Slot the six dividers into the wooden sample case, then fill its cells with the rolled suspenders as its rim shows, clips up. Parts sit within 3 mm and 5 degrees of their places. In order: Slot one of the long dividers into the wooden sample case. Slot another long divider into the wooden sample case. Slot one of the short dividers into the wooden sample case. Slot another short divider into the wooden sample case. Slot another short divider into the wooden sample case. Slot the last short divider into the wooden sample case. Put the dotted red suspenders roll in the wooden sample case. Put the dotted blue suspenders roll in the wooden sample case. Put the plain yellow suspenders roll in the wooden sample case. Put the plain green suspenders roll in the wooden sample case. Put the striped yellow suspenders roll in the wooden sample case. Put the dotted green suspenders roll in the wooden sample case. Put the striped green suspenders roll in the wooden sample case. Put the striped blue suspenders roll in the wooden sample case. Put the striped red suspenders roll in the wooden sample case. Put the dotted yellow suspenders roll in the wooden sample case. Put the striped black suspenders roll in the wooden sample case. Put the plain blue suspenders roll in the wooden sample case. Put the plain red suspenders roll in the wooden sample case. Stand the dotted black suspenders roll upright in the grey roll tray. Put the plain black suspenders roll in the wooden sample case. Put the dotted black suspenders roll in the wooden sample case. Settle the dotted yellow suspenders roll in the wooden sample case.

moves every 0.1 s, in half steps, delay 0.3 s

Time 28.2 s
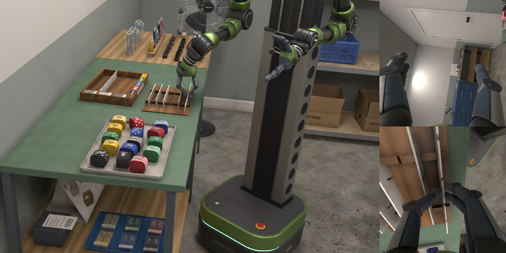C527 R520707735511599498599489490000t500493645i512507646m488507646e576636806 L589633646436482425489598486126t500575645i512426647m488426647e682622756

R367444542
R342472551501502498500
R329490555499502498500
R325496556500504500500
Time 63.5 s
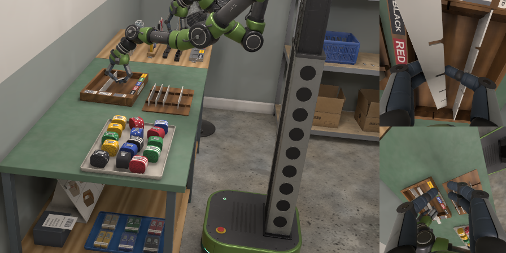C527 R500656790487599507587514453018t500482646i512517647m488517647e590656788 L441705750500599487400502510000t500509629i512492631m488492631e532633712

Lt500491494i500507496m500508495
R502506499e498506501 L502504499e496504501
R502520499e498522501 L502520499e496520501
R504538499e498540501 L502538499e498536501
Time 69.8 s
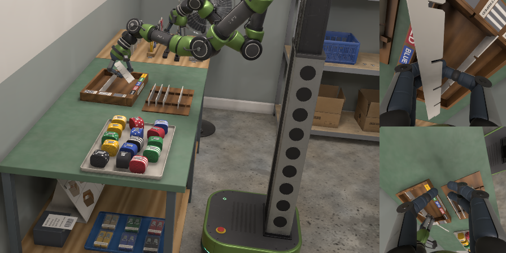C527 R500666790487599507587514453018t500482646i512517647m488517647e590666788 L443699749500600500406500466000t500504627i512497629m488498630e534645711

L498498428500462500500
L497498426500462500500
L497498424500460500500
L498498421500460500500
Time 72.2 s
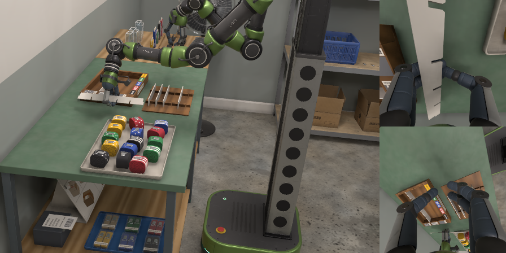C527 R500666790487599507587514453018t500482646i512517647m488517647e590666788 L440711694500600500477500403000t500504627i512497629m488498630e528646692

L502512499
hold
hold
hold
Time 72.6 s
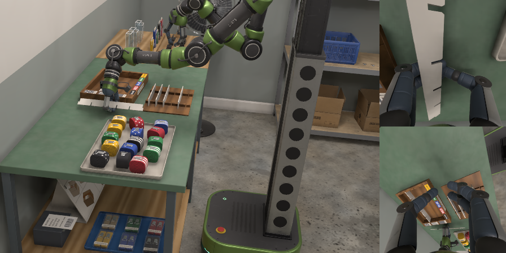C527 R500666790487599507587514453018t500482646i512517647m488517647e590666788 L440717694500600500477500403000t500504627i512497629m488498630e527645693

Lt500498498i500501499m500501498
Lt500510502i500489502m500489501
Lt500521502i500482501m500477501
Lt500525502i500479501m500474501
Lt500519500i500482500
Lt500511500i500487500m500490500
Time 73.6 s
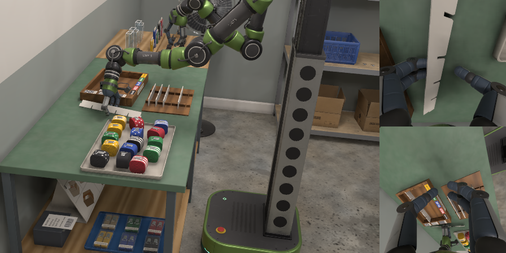C527 R500666790487599507587514453018t500482646i512517647m488517647e590666788 L440718694500600500477500403042t500530629i512473630m488471631e527645692

L503498503500504500500
L504498507500508500500
L505498511500510500500
L505498511500510500500
L505498511500508500500
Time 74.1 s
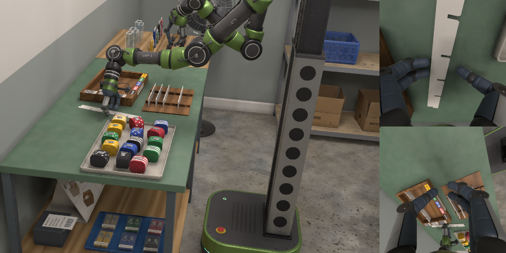C527 R500666790487599507587514453018t500482646i512517647m488517647e590666788 L440718694500600500477500403046t500532630i512469630m488469631e527645693

L505500509500506500500
hold
hold
L502498499
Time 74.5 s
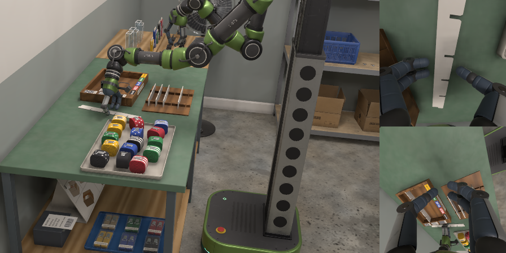C527 R500666790487599507587514453018t500482646i512517647m488517647e590666788 L440718696500600500471500404046t500532630i512469630m488469631e528646693

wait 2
L514496492t500498500i500501500m500501500
L529494483t500496498i500503499m500503499
L546494479t500499500i500501500m500501500
L554496478
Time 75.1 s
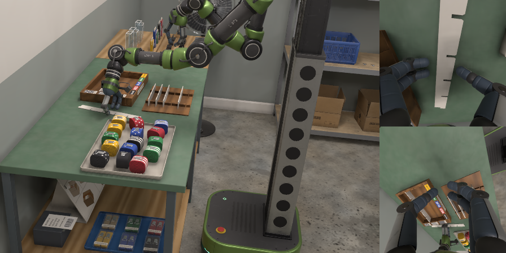C527 R500666790487599507587514453018t500482646i512517647m488517647e590666788 L440718696500600500470500405046t500532630i512469630m488469631e529646693

L547500482
L532506489
L517510495
L508512498
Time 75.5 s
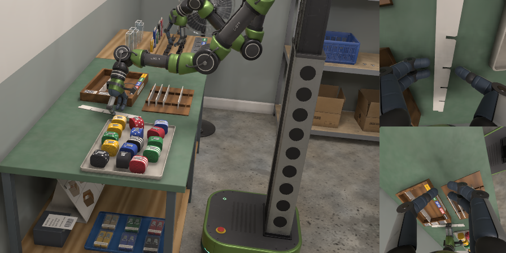C527 R500666790487599507587514453018t500482646i512517647m488517647e590666788 L447717693500600500470500405043t500531629i512470630m488471631e536651691

hold
L504508501
hold
hold
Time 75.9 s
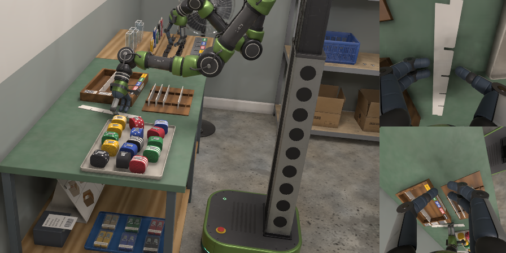C527 R500666790487599507587514453018t500482646i512517647m488517647e590666788 L450718692500600500470500405043t500530629i512470630m488471631e540654690

Lt500496501i500505500m500505500
hold
Lm500505500
Lt500496501i500505500m500505500
Lt500496501i500505500m500505500
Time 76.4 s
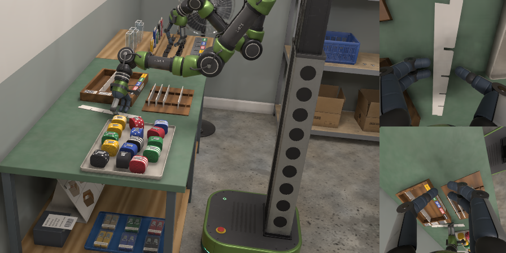C527 R500666790487599507587514453018t500482646i512517647m488517647e590666788 L450718692500600499470499405040t500529629i512472630m488473631e540654690

Lt500496501m500505500
Lt500496501i500505500m500505500
Lt500496501i500505500m500505500
Lt500496501m500505500
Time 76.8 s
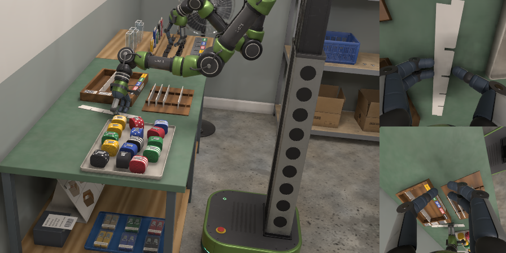C527 R500666790487599507587514453018t500482646i512517647m488517647e590666788 L450718692500600499470499405030t500525629i512478630m488479631e540654690

Lt500501501i500505501m500499500
Lt500499500i500501500m500501499
Lt500497499i500502499m500503499
L504504499m500503499
L504496501
L504488501t500497499
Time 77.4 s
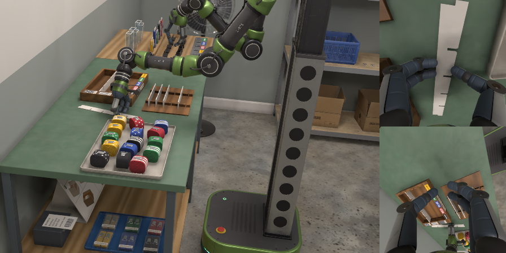C527 R500666790487599507587514453018t500482646i512517647m488517647e590666788 L450718692500600500470500405023t500523629i512483631m488482630e540654690

L502480501t500497499i500502499m500503499
L502474499
L502474499
L502474499
L502472499
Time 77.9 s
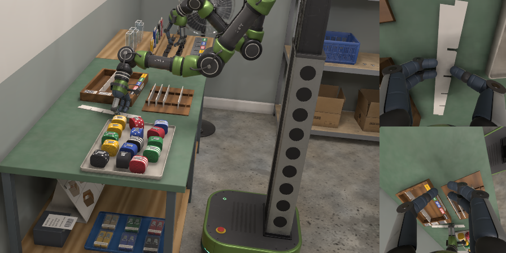C527 R500666790488599507587514453018t500482646i512517647m488517647e590666788 L450717692500600500470500405022t500521629i512483630m488483631e540654690

L502476499
L502484499
hold
hold
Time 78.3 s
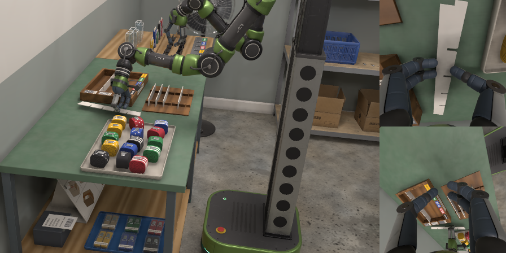C527 R500666790487599507587514453018t500482646i512517647m488517647e590666788 L450713692500600500470500405022t500521629i512483630m488483631e540654690

hold
hold
hold
L502478499
L502458499
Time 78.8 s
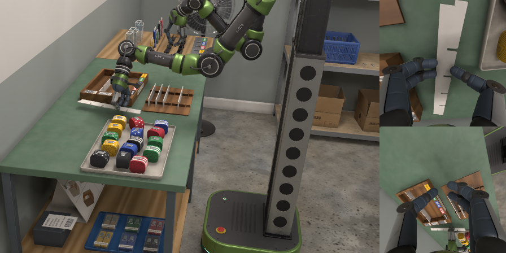C527 R500666790487599507587514453018t500482646i512517647m488517647e590666788 L450711692500600500470500405022t500521629i512483630m488483631e540654690

L502440499
L504434501498500501500
L511438501492500502500
L523450500483498505500
L537472498473498508500
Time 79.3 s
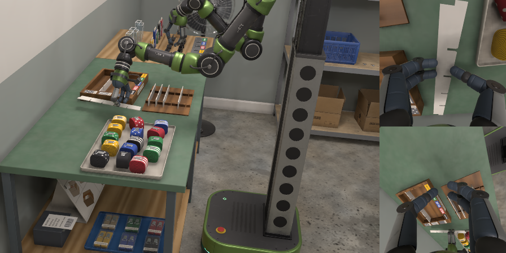C527 R500666790487599507587514453018t500482646i512517647m488517647e590666788 L450706692500600500470500405022t500521629i512483630m488483631e540654690

L547490497463498510500
L551500498458502514500
L551498496455502517500
L549494496456504519500
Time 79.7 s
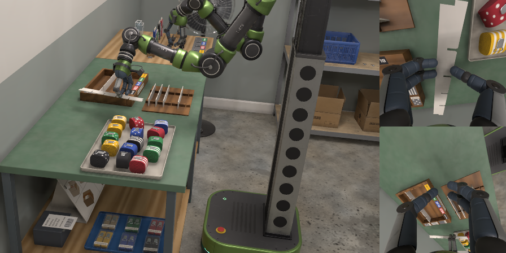C527 R500666790488599507587514453018t500482646i512517647m488517647e590666788 L453697691498600492471492405022t500521629i512483630m488483631e543655691

L547488497457506518500
L545482497460508520500
L541478499460510522500
L540474501461512524500
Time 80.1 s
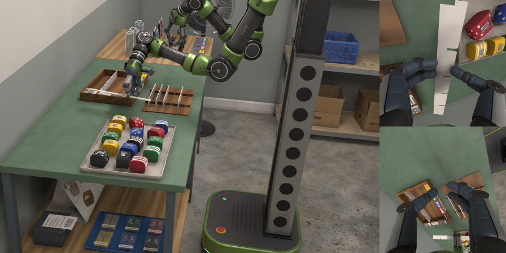C527 R500666790487599507587514453018t500482646i512517647m488517647e590666788 L461696690488594468472466410022t500521629i512483630m488483631e553660692

L538472504462514526500
L539470505463516525500
L538468508464518527500
L536464510466520526500
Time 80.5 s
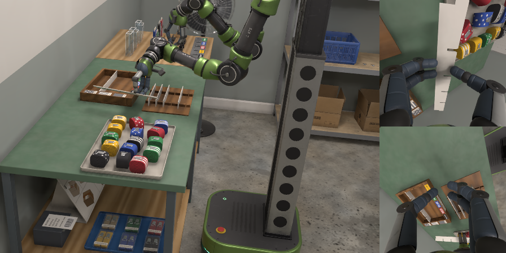C527 R500666790488599507587514453018t500482646i512517647m488517647e590666788 L468693690475582448473442423022t500521629i512483630m488483631e563663692

R501498498 L535460515468520528500
R501492483500496500500 L536458517468522528500
R500484465500490500500 L535454521470524527500
R501472437500482500500 L536452523470524527500
